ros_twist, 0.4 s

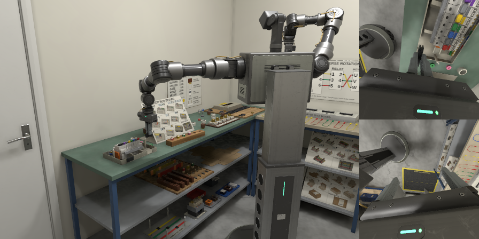R 418 -259 531, 0 0 -100, 90 -44 0, 110. L 179 705 139, 0 0 -100, 72 69 0, 9. Base. Camera -1419 680 635, 96 -10 -25, -10 -99 -1

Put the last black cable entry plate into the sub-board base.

right_twist: {linear: {x: 0.000, y: 0.000, z: 0.000}, angular: {x: 0.00, y: 0.00, z: 0.00}}
right_gripper: {position: 0.110}
left_twist: {linear: {x: 0.001, y: -0.002, z: -0.126}, angular: {x: 0.00, y: 0.00, z: 0.00}}
left_gripper: {position: 0.000}
cmd_vel: {linear: {x: 0.000, y: 0.000}, angular: {z: 0.000}}
